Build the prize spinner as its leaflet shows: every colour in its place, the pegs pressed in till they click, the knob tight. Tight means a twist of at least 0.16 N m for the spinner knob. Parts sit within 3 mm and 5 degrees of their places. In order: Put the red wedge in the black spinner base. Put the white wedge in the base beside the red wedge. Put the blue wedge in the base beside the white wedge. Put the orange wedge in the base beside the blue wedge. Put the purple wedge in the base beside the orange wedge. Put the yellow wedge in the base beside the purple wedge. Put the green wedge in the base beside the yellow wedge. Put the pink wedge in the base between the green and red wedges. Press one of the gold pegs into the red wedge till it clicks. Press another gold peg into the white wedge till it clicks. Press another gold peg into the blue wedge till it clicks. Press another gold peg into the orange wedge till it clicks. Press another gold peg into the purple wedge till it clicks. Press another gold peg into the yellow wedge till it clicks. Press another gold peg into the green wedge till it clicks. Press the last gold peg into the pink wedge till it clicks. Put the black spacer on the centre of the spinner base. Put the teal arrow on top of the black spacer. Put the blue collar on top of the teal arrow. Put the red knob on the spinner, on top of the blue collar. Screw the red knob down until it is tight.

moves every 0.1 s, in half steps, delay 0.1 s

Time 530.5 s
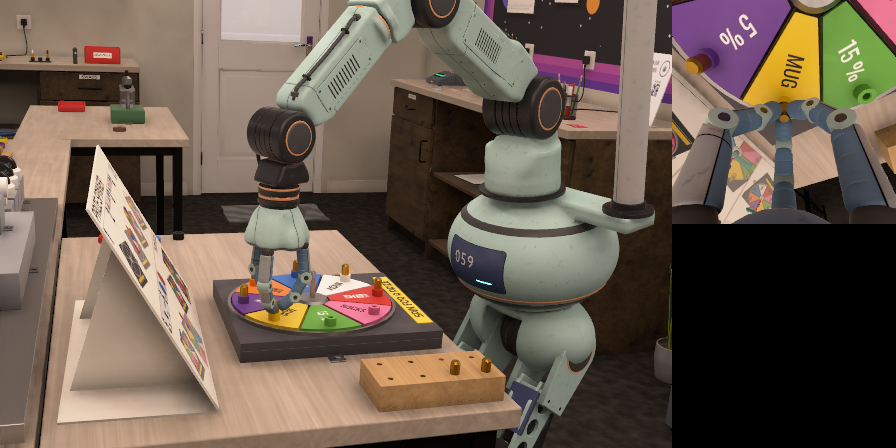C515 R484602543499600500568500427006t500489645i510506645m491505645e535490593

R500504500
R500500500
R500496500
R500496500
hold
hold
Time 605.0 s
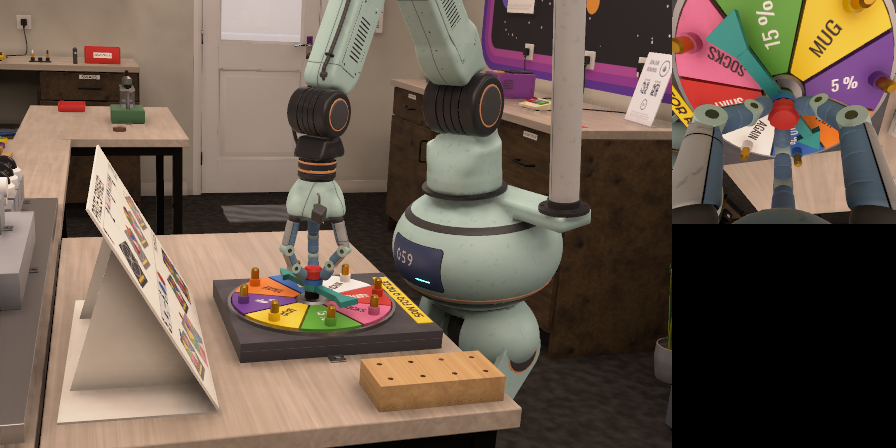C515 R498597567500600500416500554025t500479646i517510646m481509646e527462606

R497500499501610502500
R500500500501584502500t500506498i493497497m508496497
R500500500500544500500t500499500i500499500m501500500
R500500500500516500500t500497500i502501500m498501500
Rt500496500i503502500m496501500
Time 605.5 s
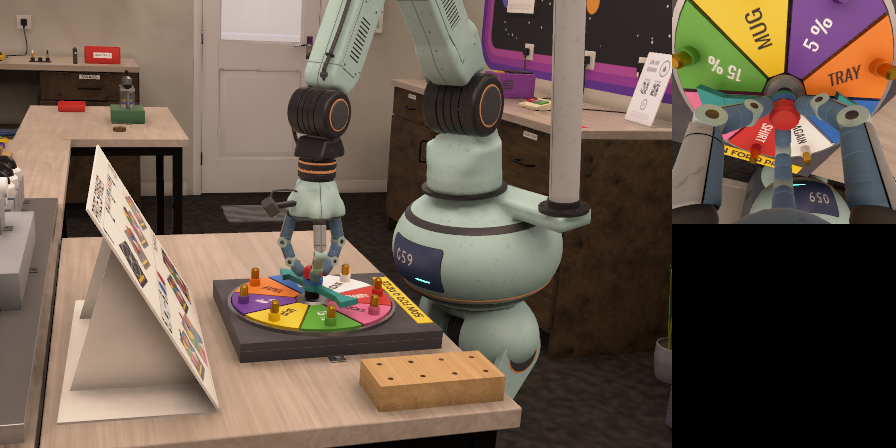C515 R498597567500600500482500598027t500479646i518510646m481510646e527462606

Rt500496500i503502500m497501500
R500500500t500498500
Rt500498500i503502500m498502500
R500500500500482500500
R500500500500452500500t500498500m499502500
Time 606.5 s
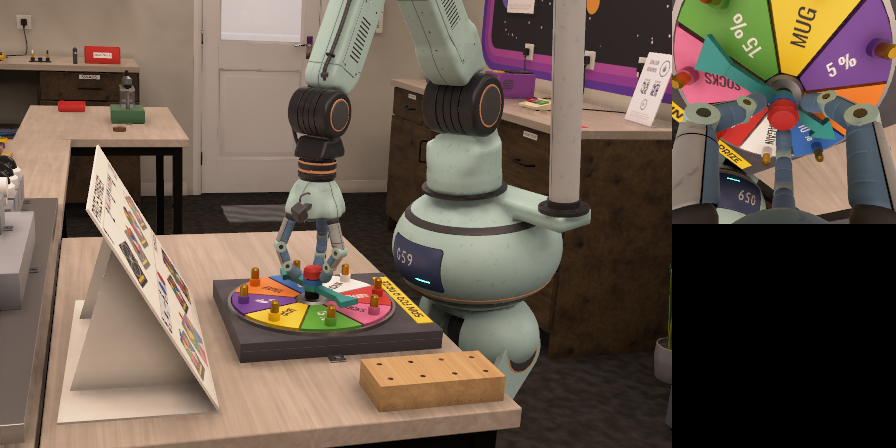C515 R497597567499600500429499570039t500472646i523513646m476513646e527462606

R500500500500388500500i501501501
R500500500500388500500
R500500500500390500500
R500500500500388500500
R500500500500388500500
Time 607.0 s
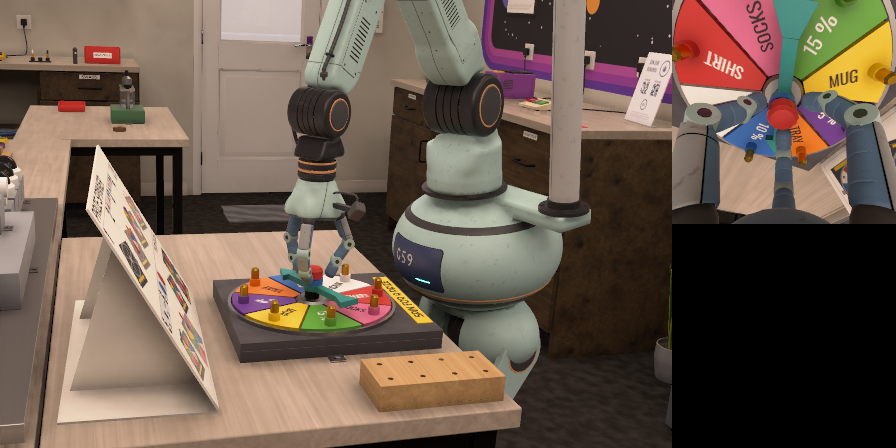C515 R497597567500600500406500465040t500472647i525514647m476513646e527462606

R500500500500388500500
R500500500500390500500
R500500500500388500500
R500500500500388500500
R500500500500388500500
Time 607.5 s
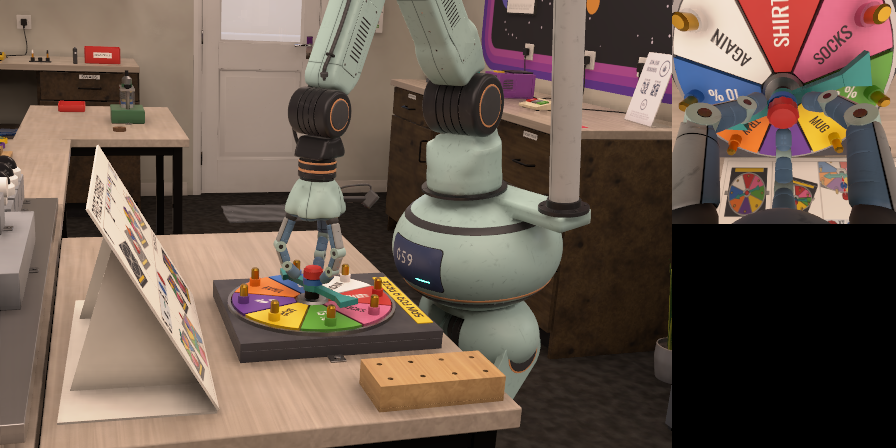C515 R497597567500600500483500402040t500472647i525514647m476513646e527462606

R500500500500390500500
R500500500500390500500
R500500500500388500500
R500500500500390500500
R500500500500390500500
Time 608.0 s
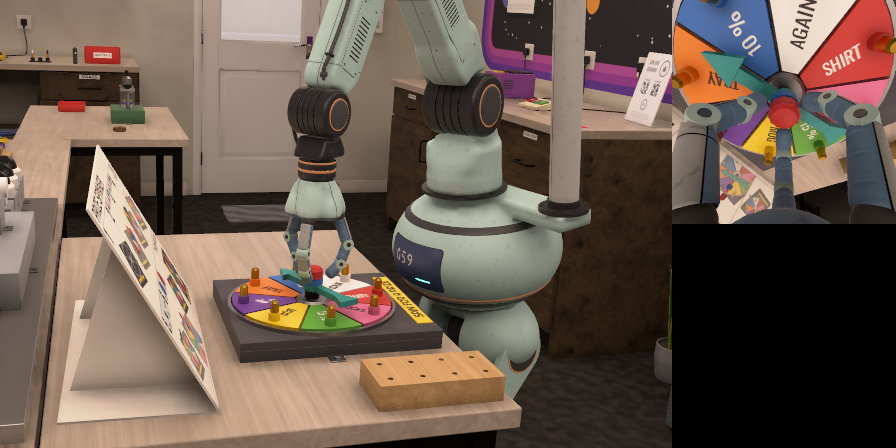C515 R498597567500600500576500436040t500472647i525514647m476513646e527462606

R500500500500388500500
R500500500500388500500
R500500500500392500500t500505500i495497500m509496500
R500500500500400500500
R500500500500426500500t500505500i495497500m504498500
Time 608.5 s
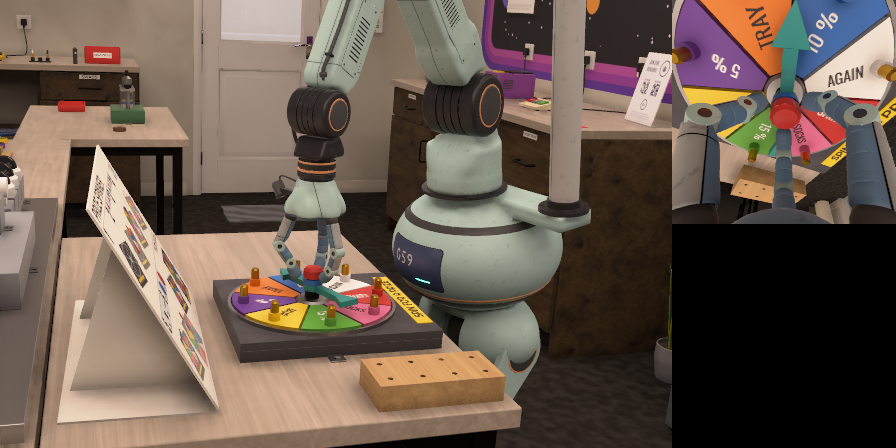C515 R498597567500600500595500532037t500473647i524514647m477513647e527462606

R500500500500464500500t500505500i495497500
R498500501t500502499i496497498m505498498
Rt500507496i489493494m513494494
Rt500514493i481488489m522489489
R499500498498520501500t500518490i476485484m528485483
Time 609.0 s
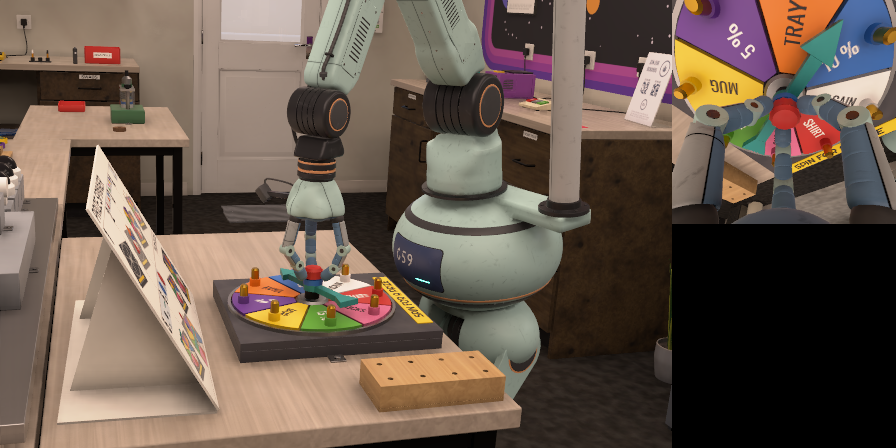C515 R498597567500600500579500562027t500480646i519512647m481510647e527462606

R497498499498552501500m527486484
R497498499500584500500t500517492m525485484
R497498499500608500500i476486485
R498498501501620502500
R498498501501622502500
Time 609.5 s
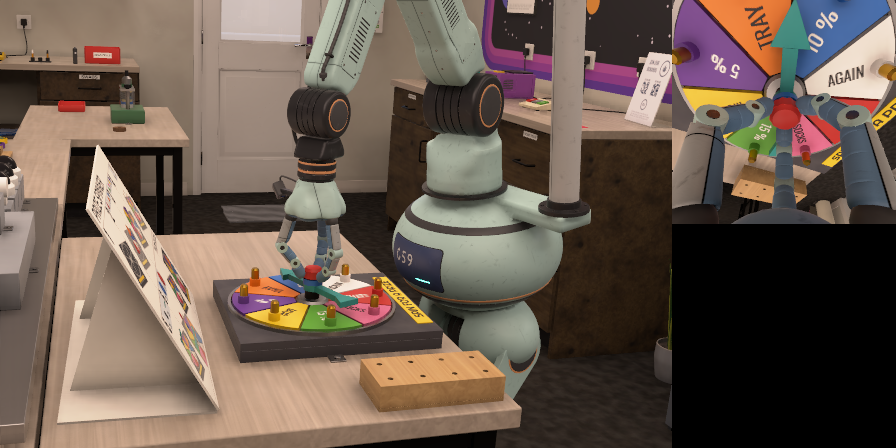C515 R498597567500600500599500511024t500481645i518511646m483510646e527462606

R499498498500622500500
R500498500500620500500
R500498500500618500500
R500498500500620500500
R500498500500620500500t500518491i475488485m523484484
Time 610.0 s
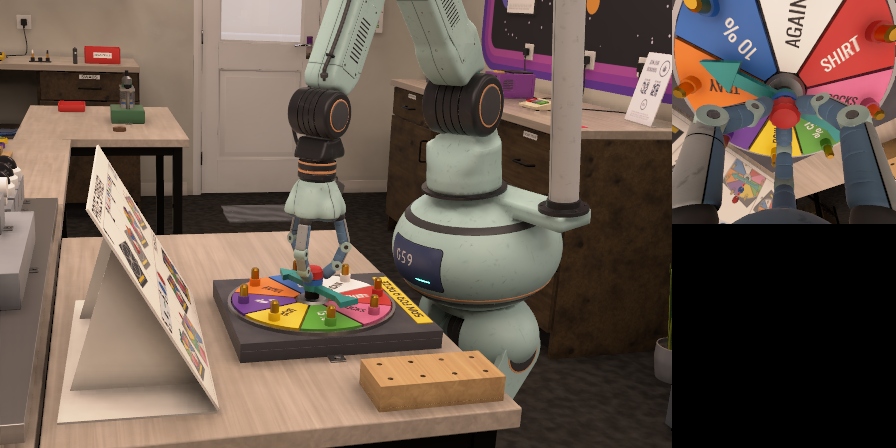C515 R497597567499600500553500415024t500480646i519510646m483510646e527462606

R500498500500622500500
R499498498500620500500
R499498498500620500500
R501498497498620501500
R501498497498620501500
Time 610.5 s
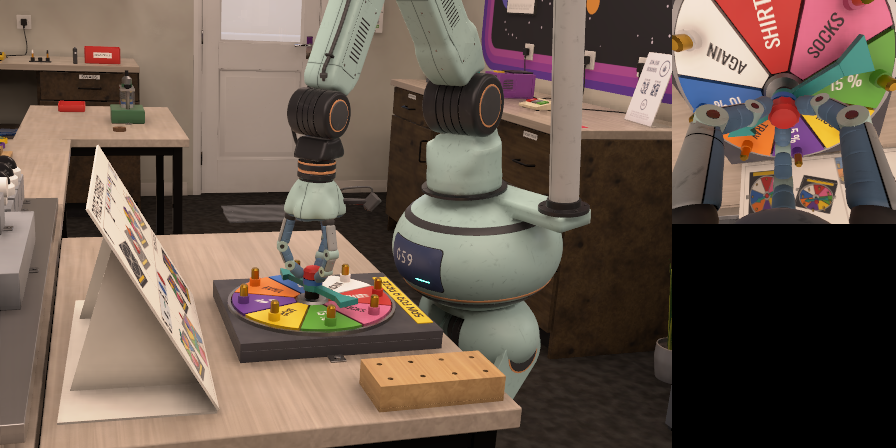C515 R497597568500600501456500410024t500480646i518510646m482509646e527463606

R499498498500622500500t500518491i477488486
R499498498500620500500
R499498498498620501500
R499498498498620501500
R498498497500620500500
